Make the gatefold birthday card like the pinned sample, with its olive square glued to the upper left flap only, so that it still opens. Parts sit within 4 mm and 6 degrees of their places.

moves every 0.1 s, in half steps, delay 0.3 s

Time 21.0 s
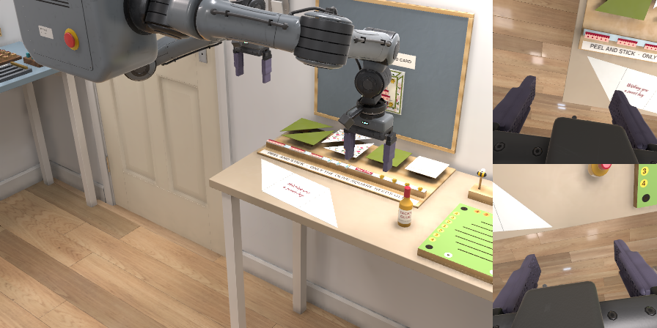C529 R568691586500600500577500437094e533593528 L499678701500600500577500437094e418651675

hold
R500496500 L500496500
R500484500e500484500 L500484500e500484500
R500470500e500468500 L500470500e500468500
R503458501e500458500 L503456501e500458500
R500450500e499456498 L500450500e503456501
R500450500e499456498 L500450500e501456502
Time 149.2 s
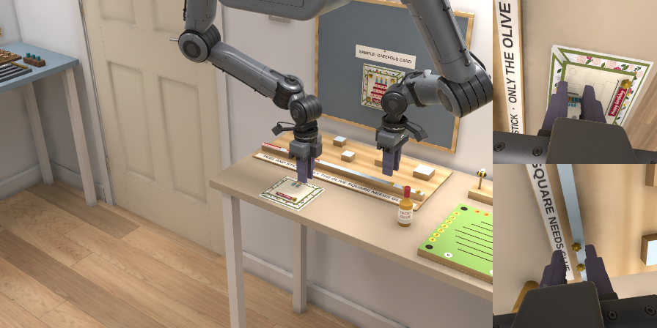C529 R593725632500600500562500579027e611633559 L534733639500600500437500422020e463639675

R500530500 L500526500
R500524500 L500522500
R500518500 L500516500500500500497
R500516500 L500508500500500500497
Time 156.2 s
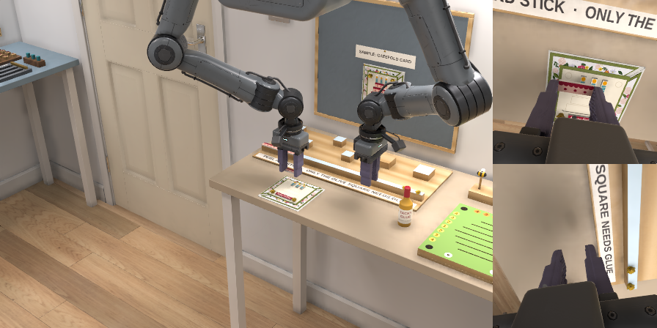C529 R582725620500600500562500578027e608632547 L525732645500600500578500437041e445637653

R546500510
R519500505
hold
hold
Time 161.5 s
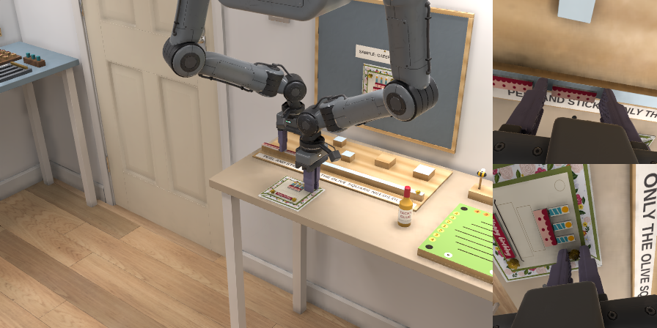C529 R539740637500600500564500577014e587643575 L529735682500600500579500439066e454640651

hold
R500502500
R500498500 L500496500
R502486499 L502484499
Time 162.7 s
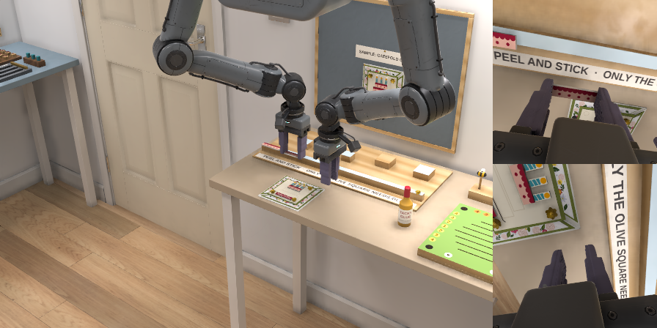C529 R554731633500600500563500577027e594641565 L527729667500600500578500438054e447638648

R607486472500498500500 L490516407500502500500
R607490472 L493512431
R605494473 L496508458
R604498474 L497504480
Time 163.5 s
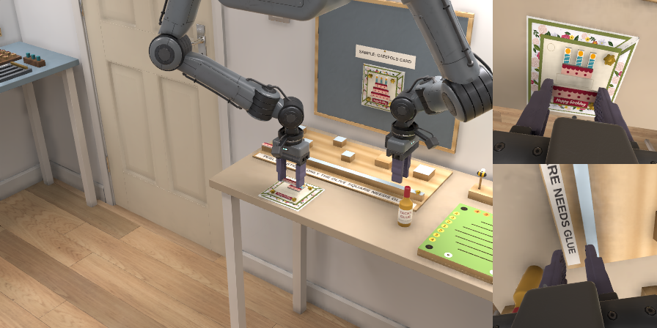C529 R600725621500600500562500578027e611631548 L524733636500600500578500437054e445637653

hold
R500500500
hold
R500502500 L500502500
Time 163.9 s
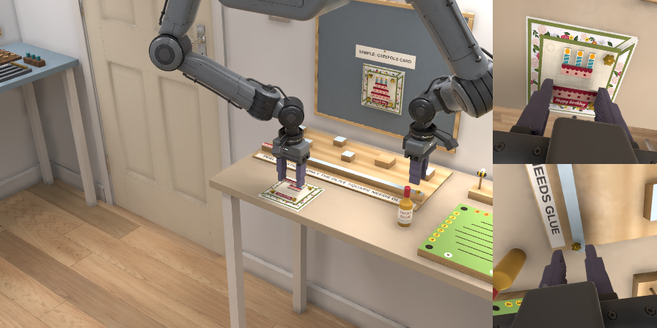C529 R609725619500600500561500579027e615628546 L524733636500600500578500437054e445637653

R500510500 L500512500
R500520500 L500524500
R500528500 L501528502
R500530500 L501526502
R498524501 L500522500
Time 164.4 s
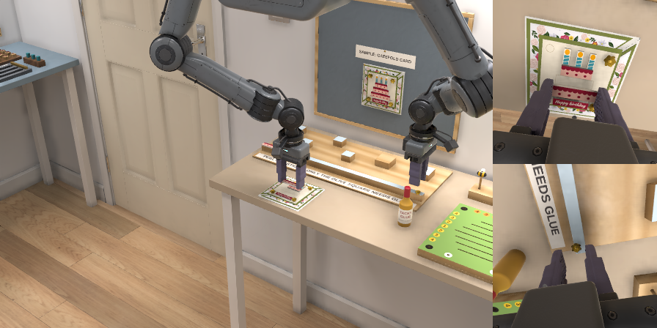C529 R609727619500600500562500579027e615628547 L524736636500600500577500437054e446638652

R499518503 L500518500
R500514500
R500512500500500500484 L500504500500500500510
L500504500500500500505
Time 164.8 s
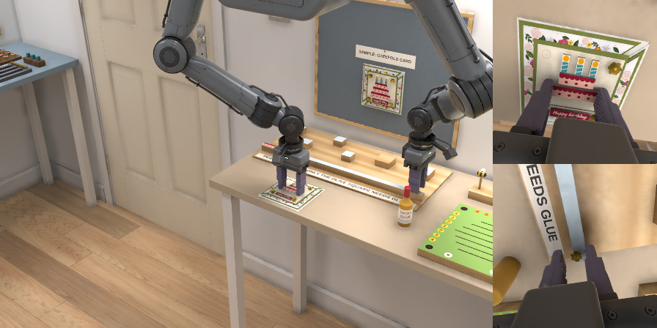C529 R609733619500600500562500579027e614629549 L524741636500600500578500437054e449638651

R500502500
R502500499 L500504500
hold
hold
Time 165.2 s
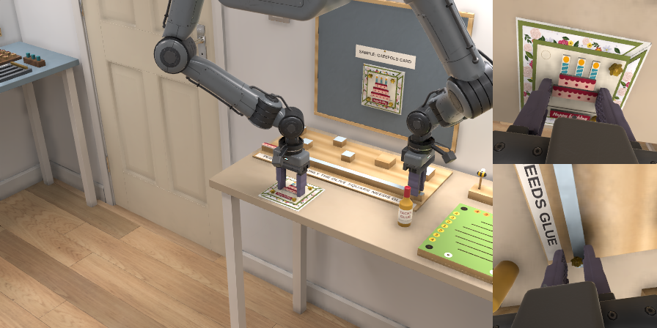C529 R609734620500600500562500579014e614630549 L524741636500600500577500437064e449638651

R500498500 L498500501
R498484501 L498488501
R490470504 L498472508500500500520
R460474515 L495462534
R425484527500502500500 L488460564
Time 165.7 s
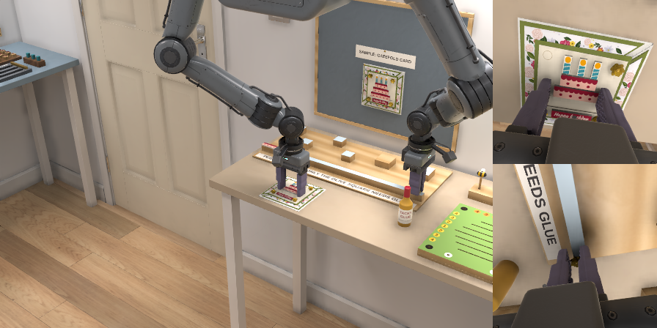C529 R609733619500600500562500579014e614629549 L524740636500600500578500437059e448638651

R399494538 L480460590
R391498541 L480464601500498500500
R390500542 L481470608
R390500542 L481476610
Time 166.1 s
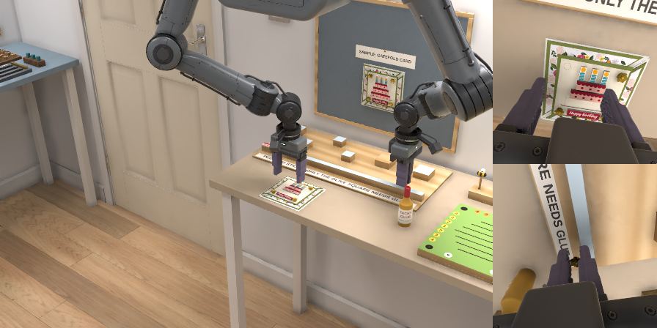C529 R595729625500600500562500578014e609633551 L522731649500600500577500437079e441635652

R391502541 L481482610
R390504539500502500500 L482488612500498500500e530512480
R390506539 L481496610e540518492
R390508542 L481498603
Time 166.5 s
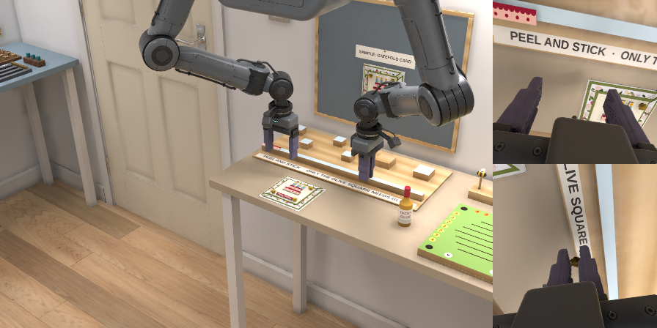C529 R570729634500600500562500578014e599639559 L518725673500600500578500437079e440634644

R391510541 L485500575
R391510541 L491500547
R392510538500502500500 L497500523
R400510536 L500500507
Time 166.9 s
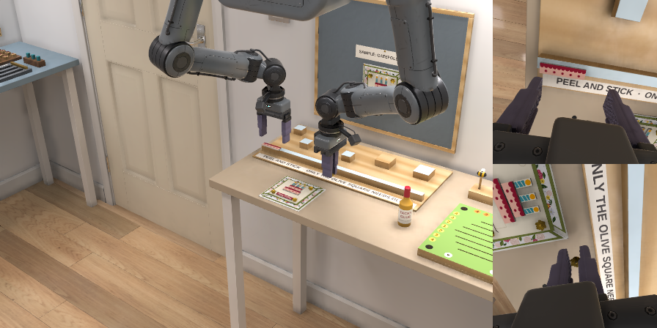C529 R546731643500600500563500578014e589642572 L514725694500600500578499438079e449638644

R425506527 L500500500500498500500
R454504517
R481502507 L502500499
hold
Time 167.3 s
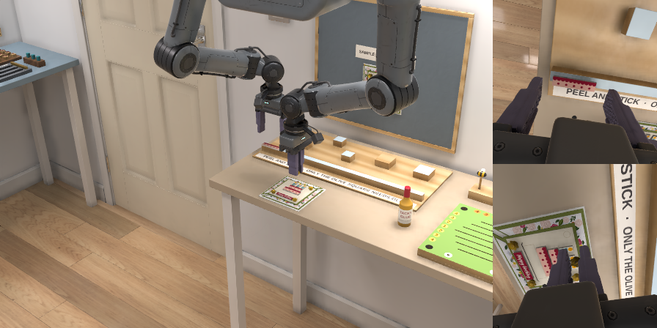C529 R525733650500600500564500577014e576643586 L513725697500600500579500438079e450639644

R500500500
hold
R500502500 L500502500
R500512500 L502510499
R501522502 L502520499
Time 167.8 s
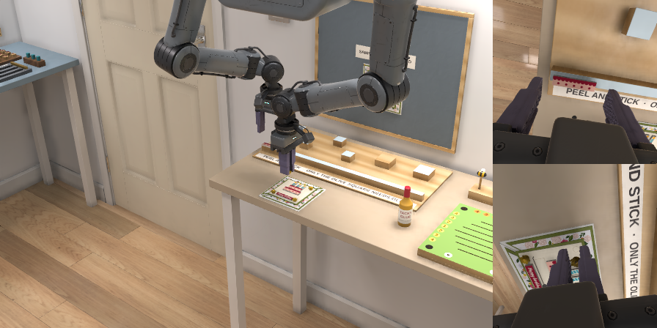C529 R522733651500600500564500577014e574643588 L513725697500600500579500439079e450639644

R501526502 L500528500
R500528500 L499530498
R499522498 L499526498
R498516501 L500520500
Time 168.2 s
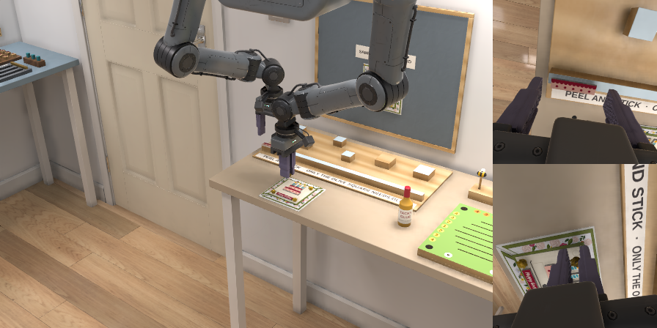C529 R522736651500600500564500577014e574642589 L513728697500600500579500439079e450639646

L501514502
R503504501500500500510 L500512500501502502484
R503504501500500500505
L500502500500500500500
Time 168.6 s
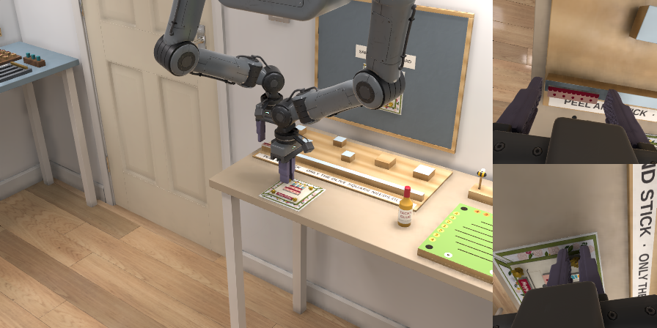C529 R522740651500600500564500577014e572642591 L513734697500600500579500439079e450639650

hold
R500502500 L500500500
hold
R500498500 L500498500
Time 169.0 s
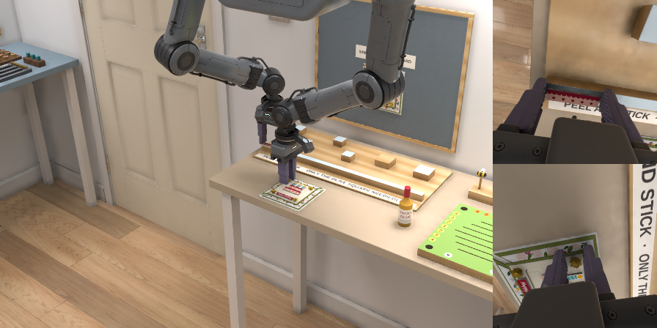C529 R522741651500600500564500577019e572642591 L513734697500600500579500438066e450639650

R502484499 L501484497500500500497
R504468495500500500540 L501472490500500500497
R517452478500500500540 L507474461500500500497
R532440460500500500540 L512482427500500500497
R545434444500500500540 L517492401500500500497
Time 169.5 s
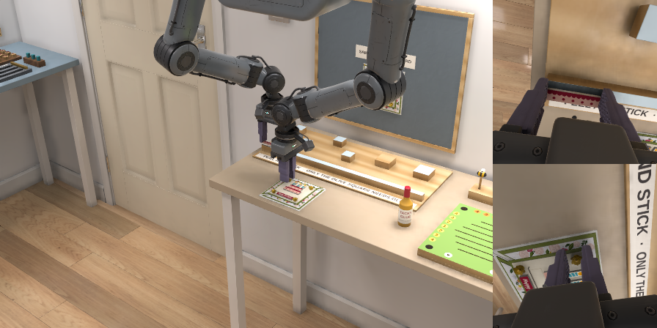C529 R523737651500600500564500577019e574642589 L513731696500600500579500438066e449639648

R551432438500500500540 L516498392500502500500
R555436433500500500540 L517502389
R557444428500500500540 L517506386
R556458423499500498534 L518510388
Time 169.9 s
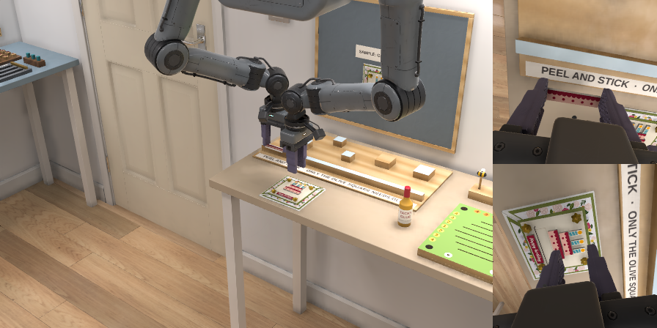C529 R531723640500600500564500577046e583643572 L516729676500600500578500438066e442635645

R555470422 L518512388499502498500
R541484437 L516514392
R526496458 L516514399500502500500
R512500481 L512510427
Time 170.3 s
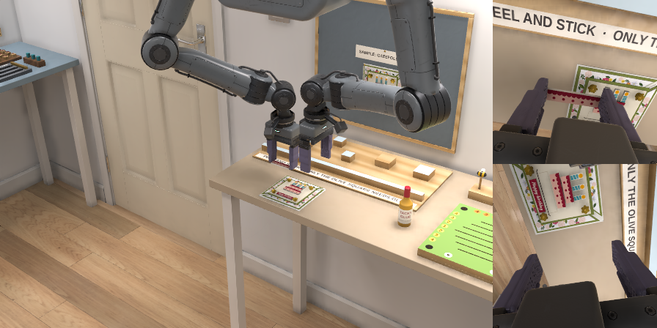C529 R544713624500600500564500577094e591639552 L520731652500600500578500437066e440634650

R503500493 L507506454
L501504478
hold
hold
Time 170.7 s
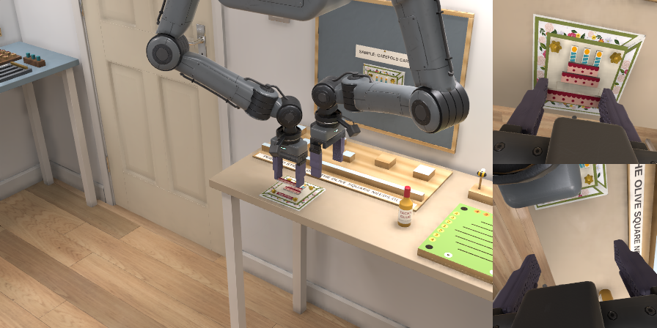C529 R547712618500600500564500577094e595637547 L523733635500600500577500437066e444637652

L503510501
L503522501
L501528502
L501526502e512504500
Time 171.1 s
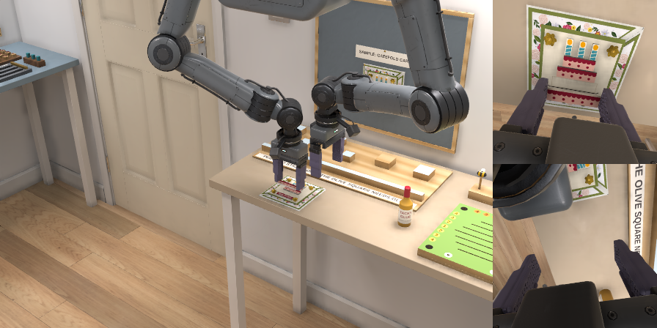C529 R547712618500600500564500577094e595637547 L523734634500600500577500437066e445637651

L501522502
L501516502
L500508500
L500504500500500500510
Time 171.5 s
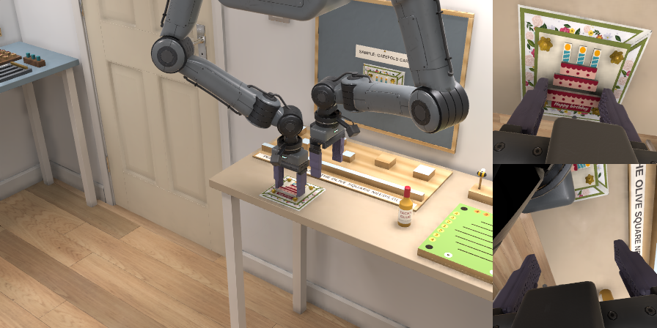C529 R547712618500600500564500577094e595637547 L523740634500600500577500437066e448638650

L500504500500500500505
hold
hold
hold
hold
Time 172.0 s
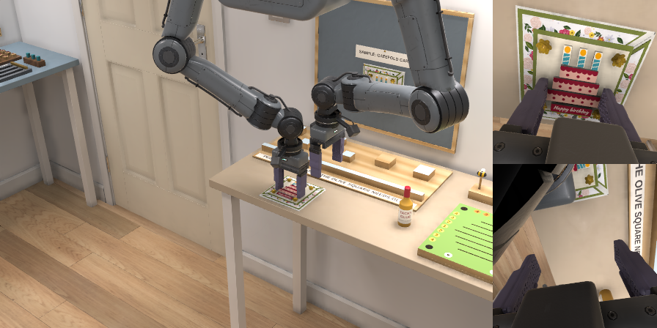C529 R547712618500600500564500577094e595637547 L523741634500600500577500437074e448638650

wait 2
L498486501
L493468504
L477450516
L459438532
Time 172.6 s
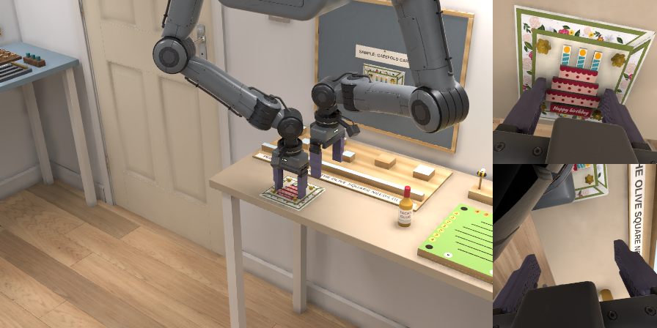C529 R547712618500600500564500577094e595637547 L523740634500600500577500437071e448638650

L444432543
L438430548
L436430549
L438436548
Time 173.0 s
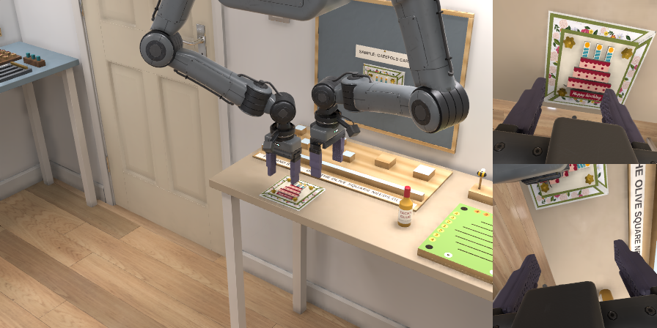C529 R547712618500600500564500577094e595637547 L515727641500600500577500437071e435632654

L449454536
L462474523
L481490511
hold
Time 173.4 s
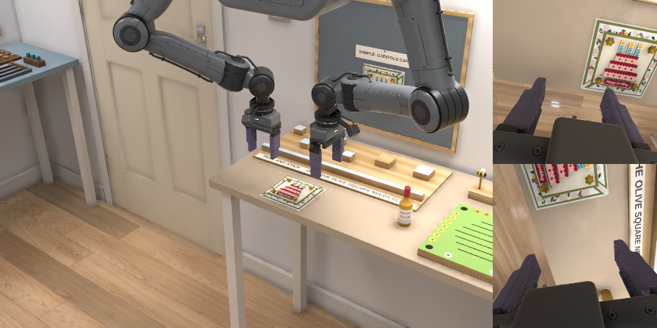C529 R547712618500600500564500577094e595637547 L502713650500600500577500437071e420621653

hold
hold
hold
hold
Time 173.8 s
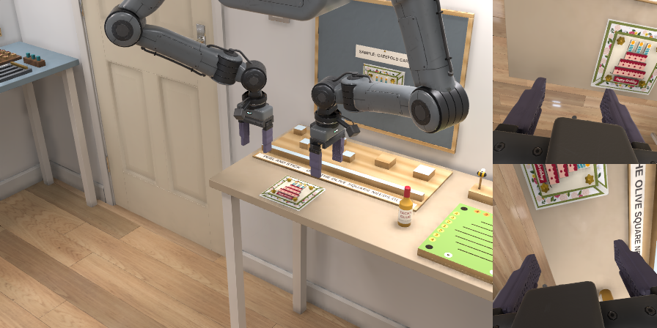C529 R547712618500600500564500577094e595637547 L500712651500600500577500437071e418619652

hold
hold
hold
hold
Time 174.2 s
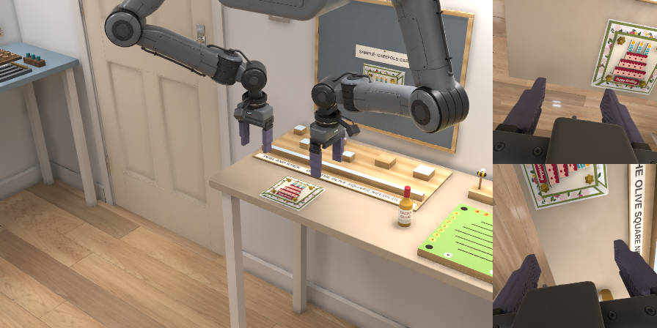C529 R547712618500600500564500577094e595637547 L500712651500600500577500437071e418619652

hold
hold
hold
hold
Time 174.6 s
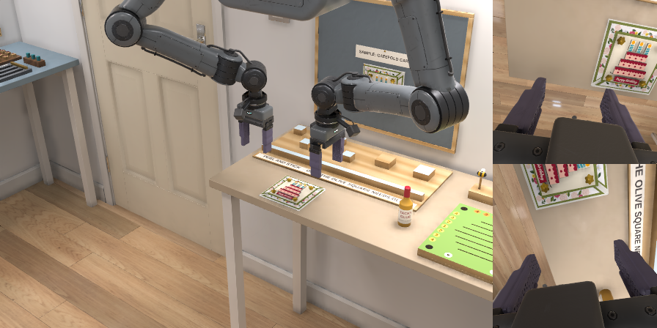C529 R547712618500600500564500577094e595637547 L500712651500600500577500437071e418619652

done
